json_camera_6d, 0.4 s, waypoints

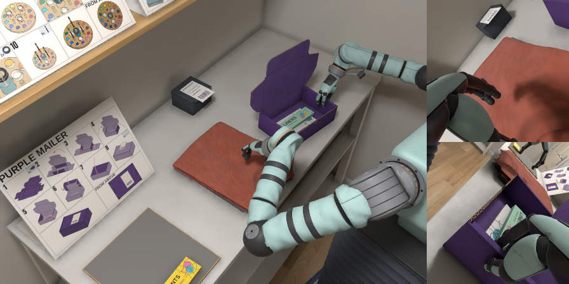R 422 -148 1642, 1 69 72, -76 47 -44, 3, tips 12 31 104, 18 46 106, 1 47 105. L 142 65 1391, 0 69 73, 73 50 -47, 66, tips 12 0 105, 18 -79 105, 4 -79 105. Base. Camera 1140, 0 -69 -72
{"right": {"position": [0.422, -0.148, 1.642], "rotation": [0.644, 0.548, -0.533, -0.765, 0.471, -0.440], "gripper": 0.003, "thumb": [0.012, 0.031, 0.104], "index": [0.018, 0.046, 0.106], "middle": [0.001, 0.047, 0.105]}, "left": {"position": [0.142, 0.065, 1.391], "rotation": [0.686, -0.527, 0.502, 0.728, 0.499, -0.470], "gripper": 0.066, "thumb": [0.012, 0.000, 0.105], "index": [0.018, -0.079, 0.105], "middle": [0.004, -0.079, 0.105]}, "base": [0.000, 0.000, 0.000]}

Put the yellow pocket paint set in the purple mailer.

{"right": {"position": [0.422, -0.147, 1.642], "rotation": [0.644, 0.549, -0.533, -0.765, 0.471, -0.439], "gripper": 0.000, "thumb": [0.019, 0.068, 0.081], "index": [0.017, 0.021, 0.091], "middle": [0.004, 0.037, 0.100]}, "left": {"position": [0.061, 0.163, 1.309], "rotation": [0.647, -0.550, 0.528, 0.762, 0.466, -0.449], "gripper": 0.069, "thumb": [0.012, 0.003, 0.105], "index": [0.018, -0.081, 0.105], "middle": [0.004, -0.081, 0.105]}, "base": [0.000, 0.000, 0.000]}
